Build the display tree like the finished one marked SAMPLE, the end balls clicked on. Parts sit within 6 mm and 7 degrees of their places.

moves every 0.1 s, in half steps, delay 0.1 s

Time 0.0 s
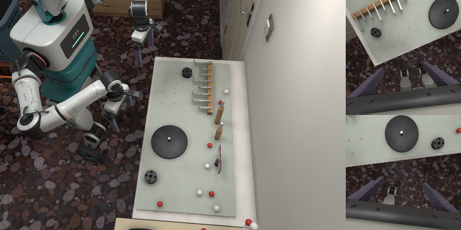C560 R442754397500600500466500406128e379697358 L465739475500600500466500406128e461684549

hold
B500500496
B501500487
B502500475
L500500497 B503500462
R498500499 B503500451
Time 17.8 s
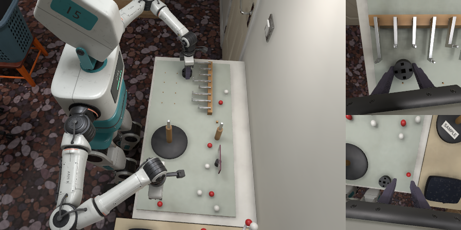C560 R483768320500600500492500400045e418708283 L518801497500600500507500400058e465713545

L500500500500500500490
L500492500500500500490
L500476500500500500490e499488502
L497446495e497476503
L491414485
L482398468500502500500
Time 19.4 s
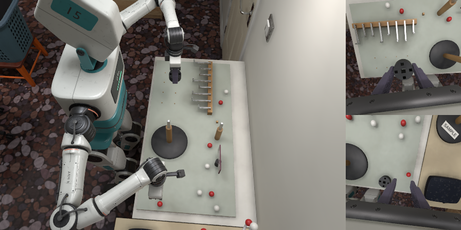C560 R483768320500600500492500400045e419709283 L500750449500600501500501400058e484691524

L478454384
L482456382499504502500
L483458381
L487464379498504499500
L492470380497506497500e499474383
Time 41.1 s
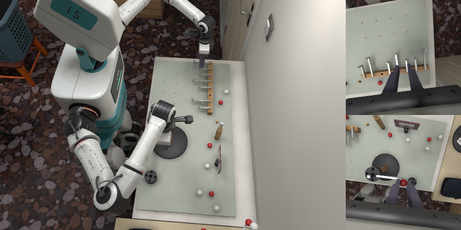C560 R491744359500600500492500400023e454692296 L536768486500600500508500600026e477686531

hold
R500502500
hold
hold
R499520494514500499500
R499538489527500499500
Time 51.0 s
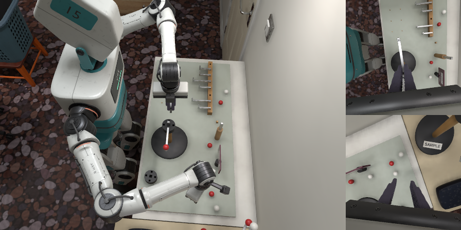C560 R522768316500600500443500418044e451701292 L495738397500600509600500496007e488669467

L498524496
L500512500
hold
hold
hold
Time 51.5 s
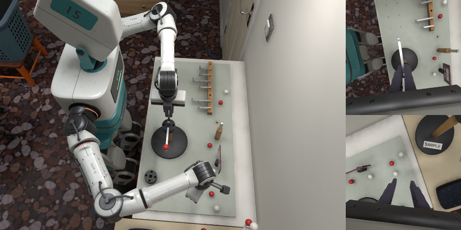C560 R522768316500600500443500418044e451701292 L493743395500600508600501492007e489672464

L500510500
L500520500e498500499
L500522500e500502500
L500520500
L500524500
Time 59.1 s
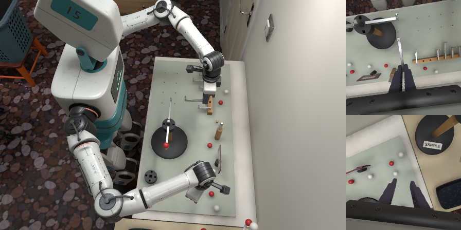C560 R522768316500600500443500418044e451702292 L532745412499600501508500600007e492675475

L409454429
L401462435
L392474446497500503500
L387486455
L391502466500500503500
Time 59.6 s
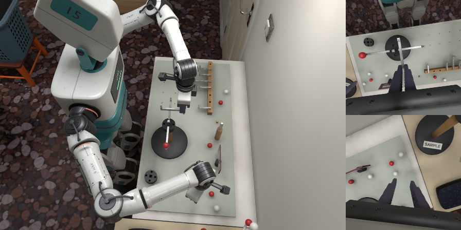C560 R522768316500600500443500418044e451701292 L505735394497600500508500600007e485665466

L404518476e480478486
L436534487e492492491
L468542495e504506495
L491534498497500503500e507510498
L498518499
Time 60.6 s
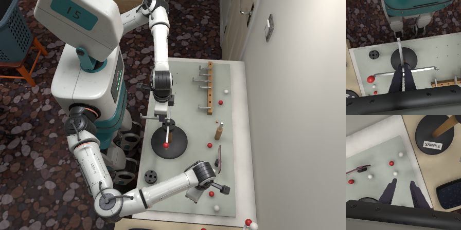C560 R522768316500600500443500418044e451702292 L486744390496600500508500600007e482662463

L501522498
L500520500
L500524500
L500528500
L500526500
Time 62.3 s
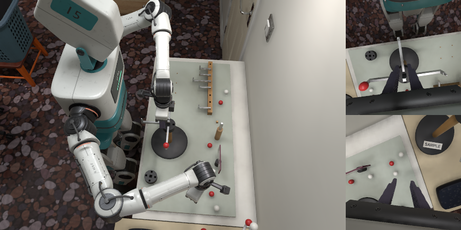C560 R522768316500600500443500418044e451702292 L486754390496600500508500600026e484665462

L506448502
L506424505
L520418526
L540430556
L560454582501500498500
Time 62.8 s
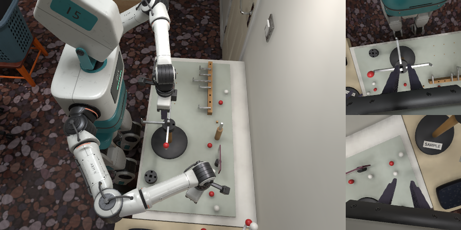C560 R522768316500600500443500418044e451701292 L490737394496600500508500600026e481661466

L570480598
L574502606
L575520607501500498500
L574534606e507522578
L572542602e505526571
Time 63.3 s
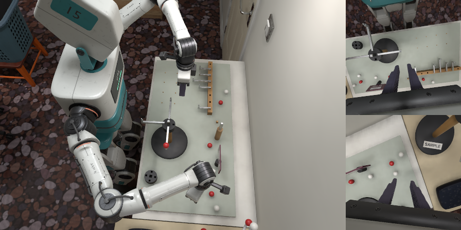C560 R522768316500600500443500418044e451702292 L510735421497600500508500600026e484662489

L569548599501500498500e504534565
L567556598e505538561
L567562595e504540555
L564566593500500497500e505540545
L564572590501500496500
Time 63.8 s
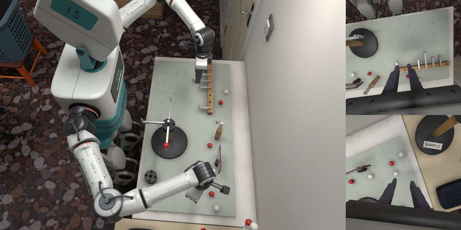C560 R522768317500600500443500418044e451701292 L529750449498600500508500600026e486672507

L560576587
L559580583
L557586579
L547586566
L533576548500500497500
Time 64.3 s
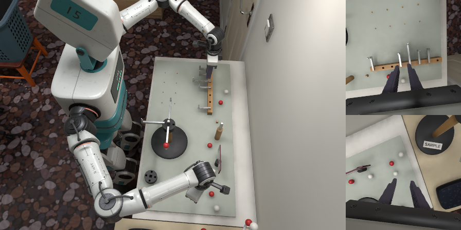C560 R522768316500600500443500418044e451702292 L545773472499600500508500600026e488686516

L519558528
L507538511
L503520500
hold
hold
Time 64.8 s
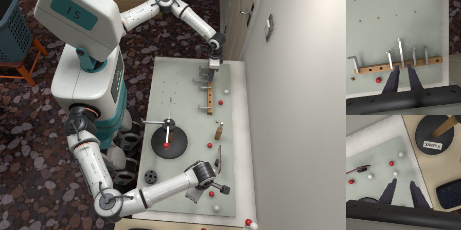C560 R522768316500600500443500418044e451701292 L549785477500600500508500600026e490694517

hold
hold
L497516500
L497532500
L497538500
L500534500
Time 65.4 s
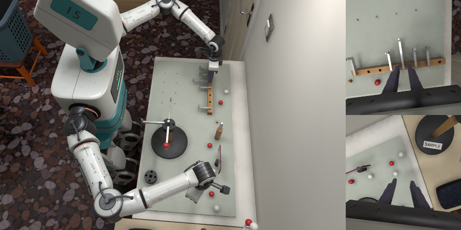C560 R522768316500600500443500418044e451702292 L549789477500600500508500600026e490696516

L500524500
L500514500
L500506500
hold
hold
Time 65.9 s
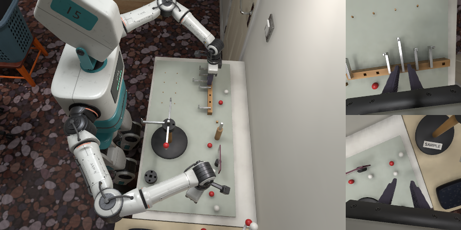C560 R522768316500600500443500418044e451702292 L549794477500600500508500600026e491698516

L500502500500500500474
hold
L500500500
hold
hold
hold
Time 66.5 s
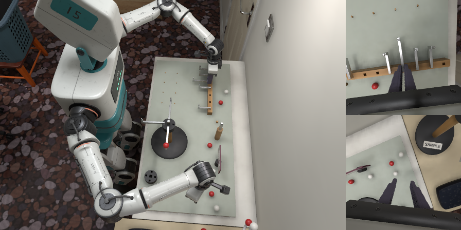C560 R522768316500600500443500418044e451702292 L549794477500600500508500600007e491699516

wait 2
L498492499
L498480499
L500466500e494476501
L500454500
L495442491500514500500
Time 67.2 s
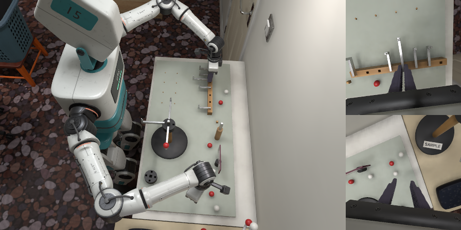C560 R522769316500600500443500418044e451702292 L549789477500600500508500600007e490696516

L488430477502534501500
L479424460502548501500
L471426440500558503500
L466434434500562503500
L463442431502564501500
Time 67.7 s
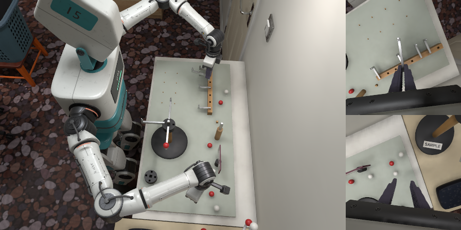C560 R522768316500600500443500418044e451702292 L543770466500600501547500588007e488687515

L463448429500564500500
L464450430499566502500
L464454430500566503500e505476465
L464458430502566501500e506476461
L463460429502566501500e507482462
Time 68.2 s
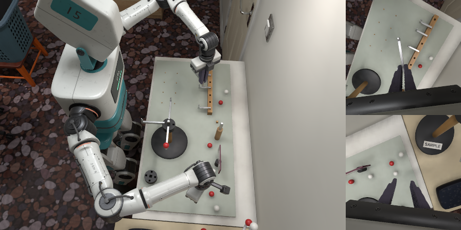C560 R522768317500600500443500418044e451702292 L533755447500600502590499544007e489680508

L461462430500568503500e506484461
L463464431500568503500
L464464433500566500500
L463464431500568500500
L463466431500568500500
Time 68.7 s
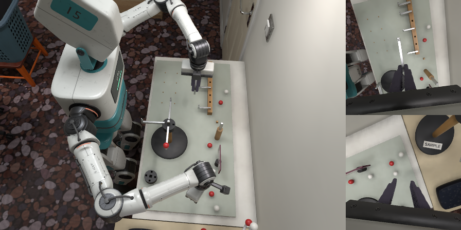C560 R522769316500600500443500418044e451702292 L522745428501600502598500480007e491676496

L463470431500568500500
L461472430500568500500
L461472430500568500500
L460474432501568498500
L460480429501568498500e494492441
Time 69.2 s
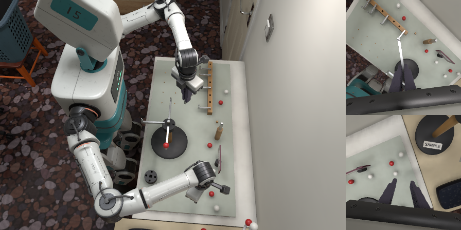C560 R522768316500600500443500418044e451702292 L511737409503600502565500424007e492674482

L460484429500568500500e492494440
L460496432500568500500
L464514440500566500500
L472530455498554499500
L486544476498538499500
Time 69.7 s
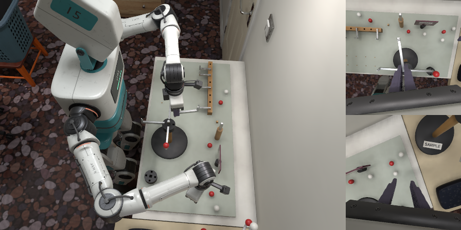C560 R522768316500600500443500418044e451702292 L500737390504600500503500400007e491676464

L493540492500522500500
L498524499500510500500
L500512500
hold
hold
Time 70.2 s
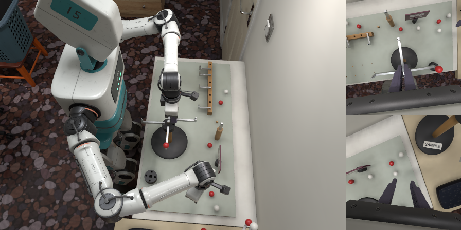C560 R522768316500600500443500418044e451702292 L499744389505600500492500400007e492679464

hold
L502508501
L504518501
L503522500
L500520500
L500524500
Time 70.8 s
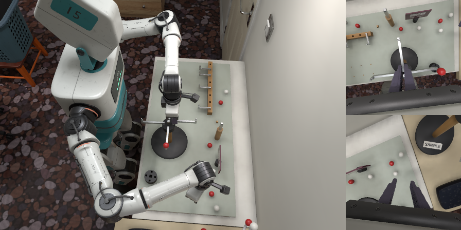C560 R522768316500600500443500418044e451702292 L500747389504600500492500400007e493681464

L500528500
L500526500
L500520500
hold
L500502500
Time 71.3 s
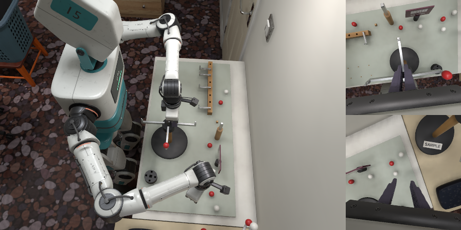C560 R522768316500600500443500418044e451702292 L500754389504600500492500400007e494684464

hold
hold
L500500500500500500537
hold
hold
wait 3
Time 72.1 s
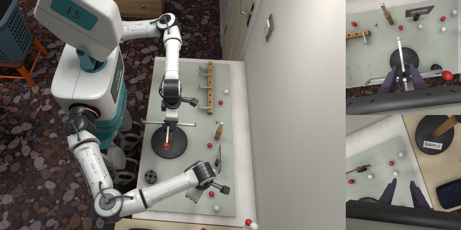C560 R522768316500600500443500418044e451702292 L500754389505600500492500400044e494684464

R509506502 L500490500
R524516509 L500472500
R545534518 L500446503
R571556527502500501500 L500422510500498500500
R574568529 L509412530500496500500
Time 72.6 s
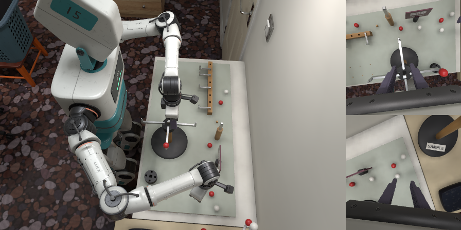C560 R528772318500600500443500418044e456703295 L500747389505600500492500400044e493681464

R558570524 L524416563499494502500e492460555
R536558513 L538434593500492503500
R516538505 L546462612500490503500
R504522501 L549492617500490503500
R500508500 L551516618502488501500
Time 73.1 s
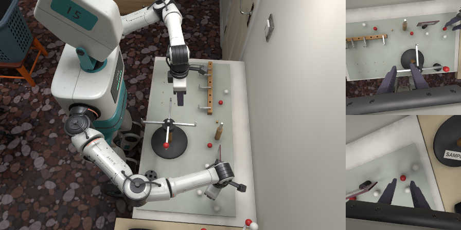C560 R541788323499600501443500418044e469709306 L507728408504600499499499400044e492674481

L552534617502488501500e494526596
L550550613500490503500e491532591
L547562607500490503500
L546572602502490501500
L543580596502490501500
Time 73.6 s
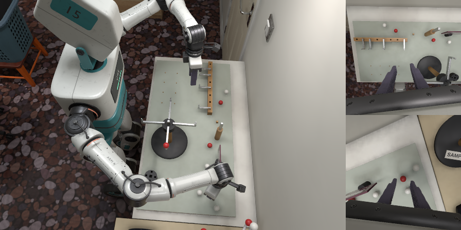C560 R541789323499600500443500418044e469710305 L521739440502600499509499400044e490683508

L539586591502490501500
L536586583502492501500
L533582570502494501500
L526568554500494500500
L516546534e492516517
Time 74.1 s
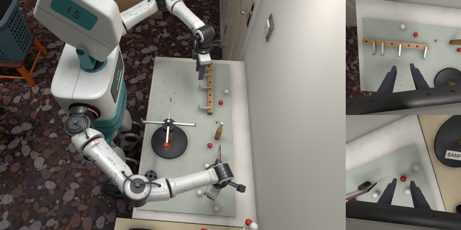C560 R541789323499600500443500418044e469710305 L532762464500600500517500401044e486696523

L508524519
hold
L500502500
hold
hold
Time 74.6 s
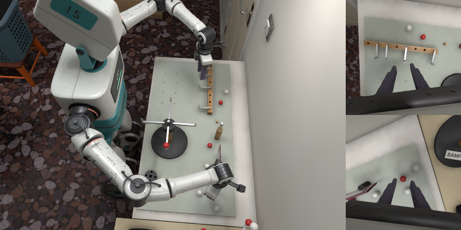C560 R541789323499600500443500418044e469709305 L534768469500600499518499402044e485699526

hold
R502518501
R502534501
R500540500
R500536500
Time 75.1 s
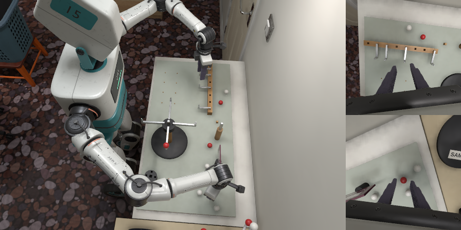C560 R541794324499600500444500417044e470711306 L534768469500600499518499402044e485699526

R500526500
R500516500
R500508500
hold
hold
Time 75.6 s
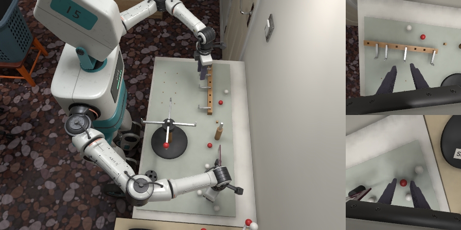C560 R541800324499600500443500418044e470714307 L534768469500600499518499402044e485698526

R500500500500500500460
R500500500500500500460
R500500500500500500460
hold
R500498500500500500464
hold
R500496500
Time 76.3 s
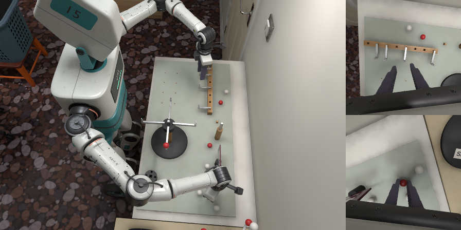C560 R541799324499600500443500418023e470714307 L534768469500600499518499402044e485698526

R500484500
R500464500500502500500
R499432504500508500500
R497404510500512500500
R494388523500518500500
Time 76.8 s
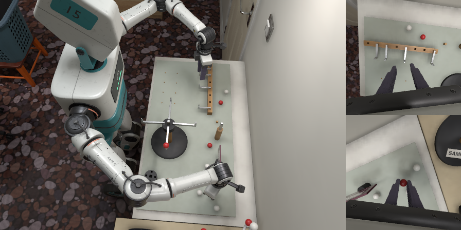C560 R541788324500600500440500420023e469710305 L534768468500600499518499402044e485698526

R491384534499524502500e497446503
R486386543500530503500e501446508
R483392553502534501500e506452512
R481398565500534500500e507456516
R479404570500536500500e511458522 L500500500
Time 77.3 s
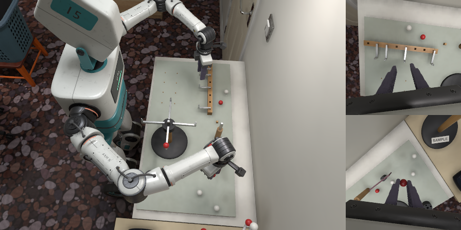C560 R537757336500600500421500439023e468697306 L534768468500600499518499402044e485699526

R477412579502540501500e513456528
R475420585502540501500e515454535
R473428591500540503500
R472434598502540501500
R470446604500542500500
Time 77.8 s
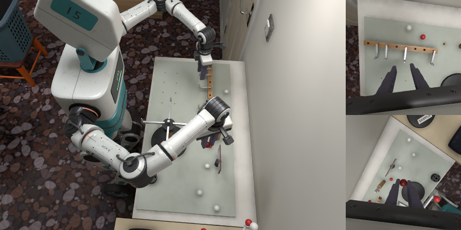C560 R531734359500600500404500472023e472684314 L534768468500600499518499402044e485699525

R467458604500540500500
R470480597502536501500
R476502584502532501500
R484526554500522500500e509496520
R493540525501510498500e506506502
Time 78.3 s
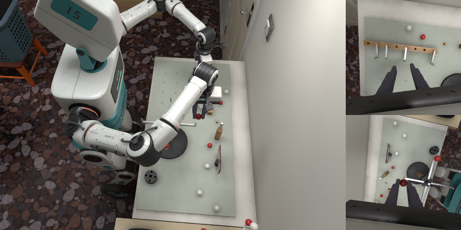C560 R523728385500600500400500505023e477677327 L534768469500600499518499402044e485699525

R497534507503504500500e502510494
R500518500
hold
hold
hold
R502520501
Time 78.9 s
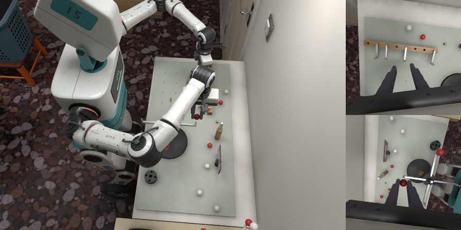C560 R522734387500600501400500508023e478678327 L534768469500600499518499402044e485699525

R500540503
R500540500
R500530500
R500522500
R500516500
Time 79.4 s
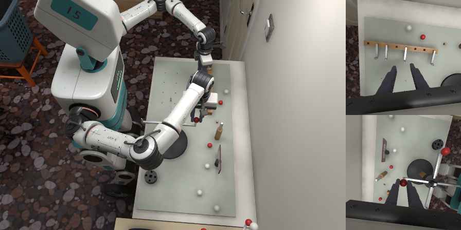C560 R522742387500600500400500508023e479681326 L534768468500600499518499402044e485699526

R500512500
R500510500
R500506500
hold
hold
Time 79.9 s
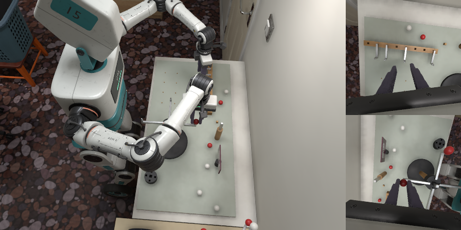C560 R523745387500600500400500508023e479683326 L534768469500600499518499402044e485699526

R506520499501500514500
R511540499501500527500
R511542499500500528500
R503540500501500524500
R497536500501500514500
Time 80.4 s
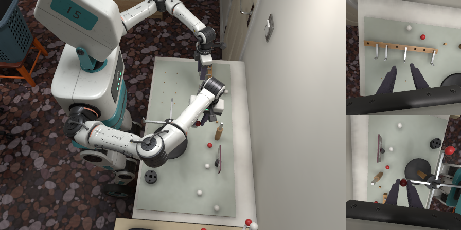C560 R525749387485599502401485508023e483687331 L534768469500600499518499402044e485699525

R493528499499498504500
R488512498496498492500
R484494497497500482500
R481482498498500477500
R484476500499500476500
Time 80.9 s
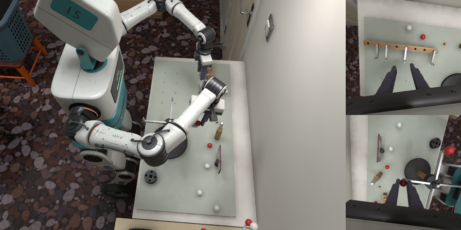C560 R524748387488599502401488508023e482686330 L534769469500600499518499402044e485699525

R492476501498500483500
R497482500
R500490500
hold
hold
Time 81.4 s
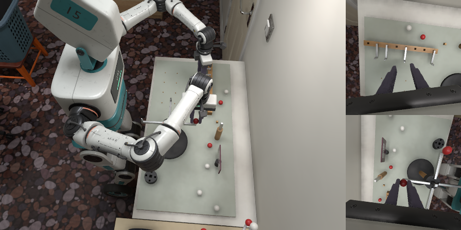C560 R522744387500600500400500509023e479683326 L534768469500600499518499402044e485699526

R500500500
hold
R500506500
R500512500
R500514500
R500510500
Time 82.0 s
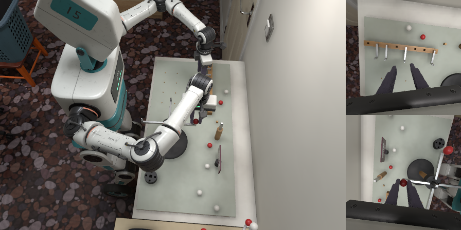C560 R522745387500600500400500508023e479683326 L534768469500600499518499402044e485699525

hold
hold
R501502498500500500521
hold
R502502501
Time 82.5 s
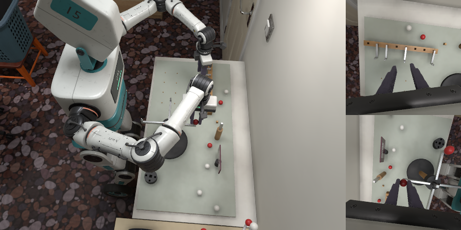C560 R522746387499600501400499509023e479684326 L534768469500600499518499402044e485699525

hold
R500502500
hold
R500496500
R500482500
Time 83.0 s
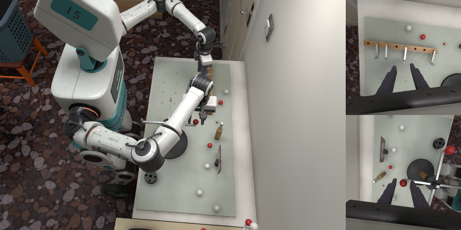C560 R522746387499600500400499509044e479684326 L534768468500600499518499402044e485699525

R503464500e495478506
R512444494500498500500
R527432489501494498500
R554444482503490500500
R575472474504488501500
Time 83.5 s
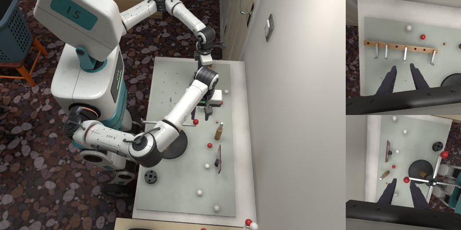C560 R527733385500600501400500505044e478679328 L534768469500600499518499402044e485699525

R584516470506486499500
R577554472506484499500
R556590481506484499500
R534614489504484498500
R514626499504486498500
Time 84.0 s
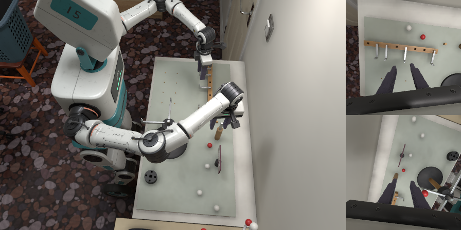C560 R545745379498600507400499491044e484686334 L534768469500600499518499402044e485699525

R499626504506488499500
R490624510504490498500e501554480
R486620511503494500500e499550486
R487604510e503544497
R492584509
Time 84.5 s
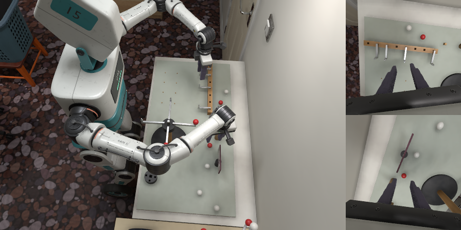C560 R544779381497599510402499482044e485703330 L534768469500600499518499402044e485699526

R497554507
R497530503
R500512500
hold
hold
